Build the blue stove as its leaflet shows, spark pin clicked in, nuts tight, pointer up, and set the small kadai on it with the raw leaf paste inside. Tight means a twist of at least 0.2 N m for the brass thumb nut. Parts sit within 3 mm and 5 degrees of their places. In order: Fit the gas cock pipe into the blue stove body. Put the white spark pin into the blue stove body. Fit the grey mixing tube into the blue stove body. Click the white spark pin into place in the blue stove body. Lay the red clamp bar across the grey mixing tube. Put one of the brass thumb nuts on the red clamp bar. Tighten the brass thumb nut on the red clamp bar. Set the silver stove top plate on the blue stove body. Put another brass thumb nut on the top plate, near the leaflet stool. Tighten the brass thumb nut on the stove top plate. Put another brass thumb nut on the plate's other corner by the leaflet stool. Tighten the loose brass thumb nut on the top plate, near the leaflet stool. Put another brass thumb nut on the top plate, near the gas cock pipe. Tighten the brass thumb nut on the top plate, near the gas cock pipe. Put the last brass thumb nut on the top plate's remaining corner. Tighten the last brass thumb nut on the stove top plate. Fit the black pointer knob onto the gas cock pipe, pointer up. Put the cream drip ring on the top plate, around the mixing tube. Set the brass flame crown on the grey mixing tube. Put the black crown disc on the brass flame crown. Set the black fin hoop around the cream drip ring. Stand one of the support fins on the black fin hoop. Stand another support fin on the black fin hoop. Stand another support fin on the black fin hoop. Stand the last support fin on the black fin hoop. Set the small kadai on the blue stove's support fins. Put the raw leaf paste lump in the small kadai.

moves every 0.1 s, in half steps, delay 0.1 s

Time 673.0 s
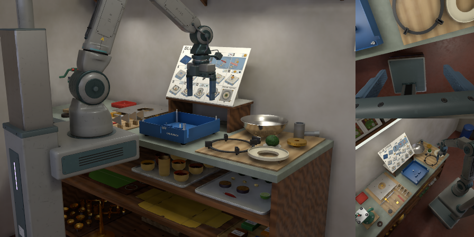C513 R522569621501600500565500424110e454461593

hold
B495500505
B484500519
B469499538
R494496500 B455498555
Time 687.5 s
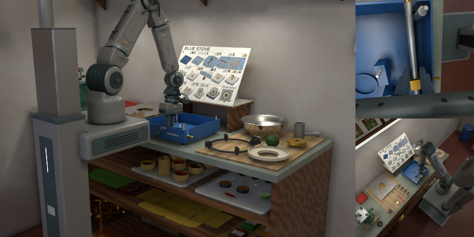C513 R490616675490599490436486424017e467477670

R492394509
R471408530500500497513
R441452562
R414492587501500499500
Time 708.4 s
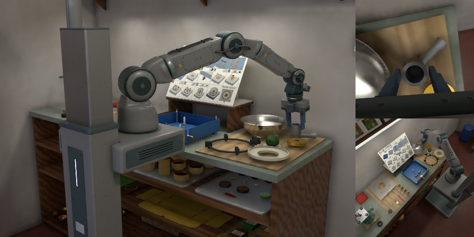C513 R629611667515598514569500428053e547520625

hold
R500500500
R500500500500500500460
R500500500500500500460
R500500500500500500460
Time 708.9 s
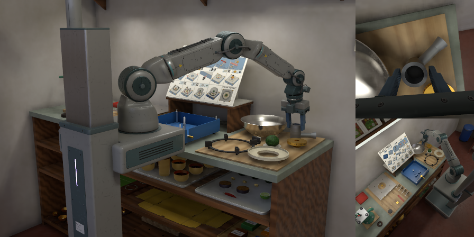C513 R629612667515598514569500428050e547520624

R500500500500500500490
R500500500500500500490
R500500500500500500490
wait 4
R500466500
R499428501
R494388503501504499500
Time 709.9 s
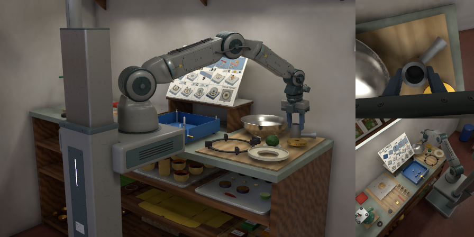C513 R629610667515598514569500428045e547519624

R480378506500510500500
R442402517500528500500
R400442526500548500500
R372474532499562499500
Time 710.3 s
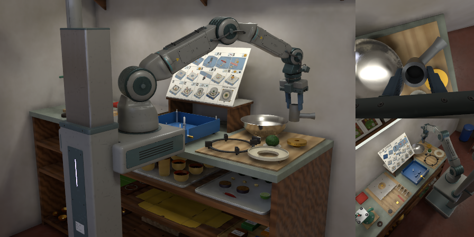C513 R624588669516598513562500421045e539504624

R366488533497566500500
R366496533499566501500
R366496533499566501500
R366496533500566500500
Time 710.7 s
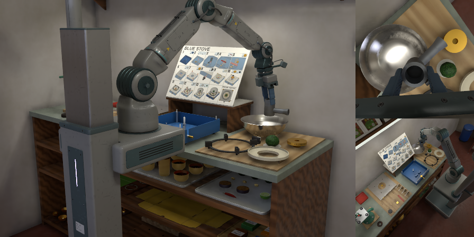C513 R597585676520598504521500402045e518486634

R365496534500566500500
R365496534499566501500
R365496534497568500500
R365496534499568499500
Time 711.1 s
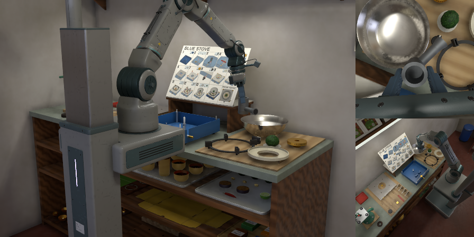C513 R570584683520598495474500404045e498479643

R365496534499566499500
R365496534500566500500
R364496535500566500500
R364496535500566500500
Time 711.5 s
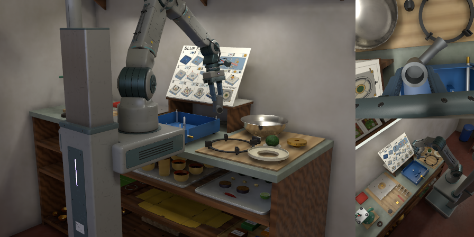C513 R541584690515598486432500427045e479477648

R366498535499566501500
R371506534499564501500
R385518531499558499500
R423536520499538499500
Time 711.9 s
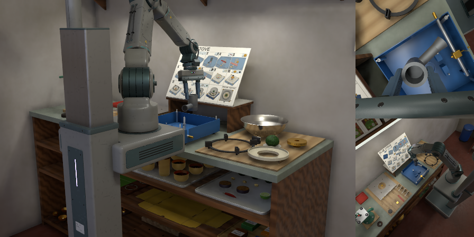C513 R513584697507598481406500466045e465477651

R463548509500518500500
R492534503
hold
R500498500500500500500
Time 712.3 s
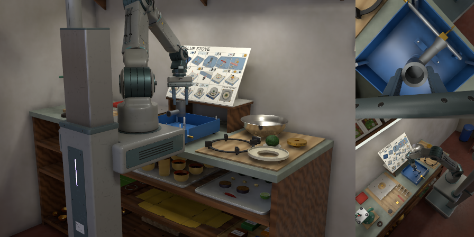C513 R503592700504598479401500483045e460481655

hold
R500504500
R499530499
R496558499503500500500
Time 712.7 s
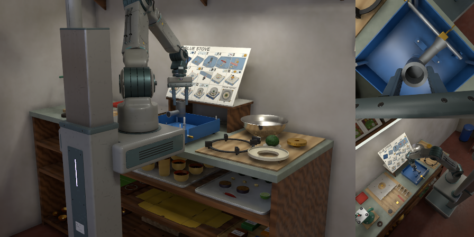C513 R503592700504598480401500483045e460481655

R497560500
R499544499
R500534497500498500500
R500534500
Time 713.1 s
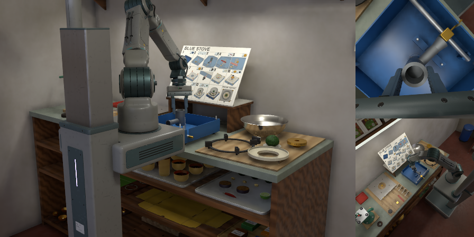C513 R502603700504598481401500483045e460486660

R500526500
R500518500
R500510497
R500508500
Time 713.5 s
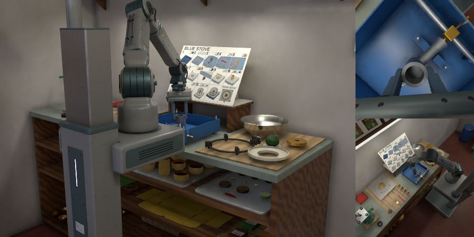C513 R502609700504598481402500483045e461489663

hold
hold
R500502500500500500514
R500502500500500500512
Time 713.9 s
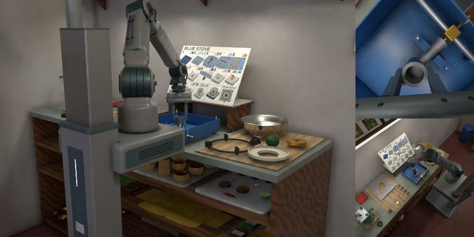C513 R502610700504598481402500483045e461490663

hold
hold
R501494499
R500464500
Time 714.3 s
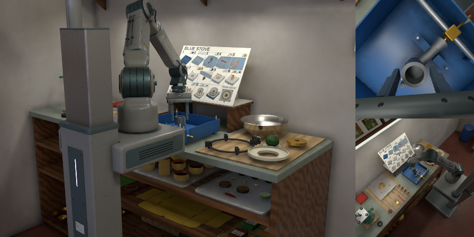C513 R502611700504598481402500482057e461490663

R500436500500496500500
R504442504502468504500
R507468507502434507467
R510492510502414510500
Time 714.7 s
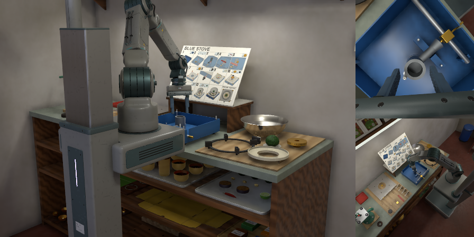C513 R502601700505598481403500474057e461485659

R510502510502406510500
R512504511503404511500
R509504511503404511500
R509504511503404511500
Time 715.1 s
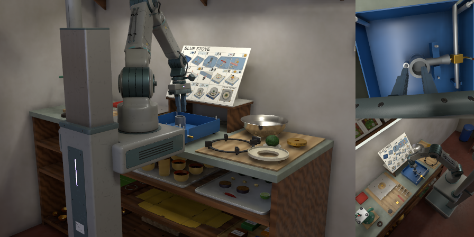C513 R504600703508599487439495421024e467481655

R507506510503404511500
R509506511503404511500
R509504511503404511500
R507504510503404511500
